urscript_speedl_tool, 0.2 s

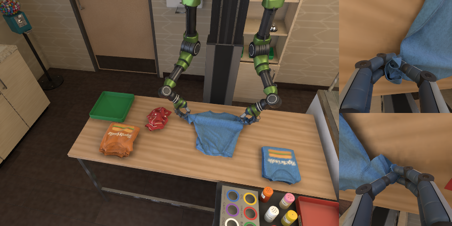R 37 1147 1044, 25 97 -5, -93 26 24, 0, tips 0 -4 142, 12 5 145, -12 7 145. L 424 1139 960, -25 97 6, -97 -25 4, 0, tips 0 5 141, 12 -7 144, -12 -7 144. Base. Camera 1190, -4 73 68, 100 6 0

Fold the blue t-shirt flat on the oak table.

speedl(in_tool([0.000, 0.009, 0.039, -0.02, 0.00, 0.00]), a=5) # right
rq_move(255) # right
set_thumb([0.000, 0.000, 0.000]) # right
set_index([0.000, 0.000, 0.000]) # right
set_middle([0.000, 0.000, 0.000]) # right
speedl(in_tool([0.001, -0.009, 0.038, 0.04, -0.01, 0.00]), a=5) # left
rq_move(255) # left
set_thumb([0.000, 0.000, 0.000]) # left
set_index([0.000, 0.000, 0.000]) # left
set_middle([0.000, 0.000, 0.000]) # left
set_base([0.000, 0.000, 0.00])
